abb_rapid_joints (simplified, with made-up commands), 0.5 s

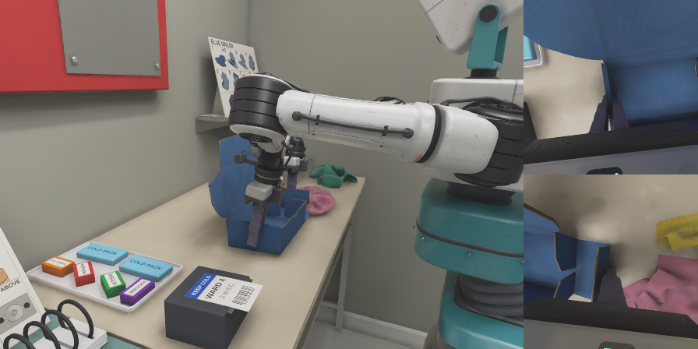R joints 87 35 -100 71 -79 73 -155, 555 -204 21, -3 17 -98, 15 -97 -17, 0. L joints 98 25 -113 97 -95 68 -98, 500 106 34, 18 3 -98, 16 -99 0, 9. Torso joints 379. Base. Camera 74 784 429, 50 -83 -27, -85 -52 3
T_ROB_R: MoveAbsJ [87.3,35.5,-100.5,71.4,-78.9,73.5,-155.1], v10, fine, tool0;
T_ROB_R: g_MoveTo 0.0;
T_ROB_L: MoveAbsJ [98.4,25.1,-112.9,97.0,-95.3,68.4,-97.7], v10, fine, tool0;
T_ROB_L: g_MoveTo 9.2;
Set_torso [379.4];
Set_base [0.0,0.0,0.0];

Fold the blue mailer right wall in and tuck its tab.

T_ROB_R: MoveAbsJ [87.5,37.3,-97.1,71.1,-74.2,74.7,-157.8], v60, fine, tool0;
T_ROB_R: g_MoveTo 3.7;
T_ROB_L: MoveAbsJ [98.3,24.9,-112.8,96.5,-94.8,68.4,-98.1], v10, fine, tool0;
T_ROB_L: g_MoveTo 6.9;
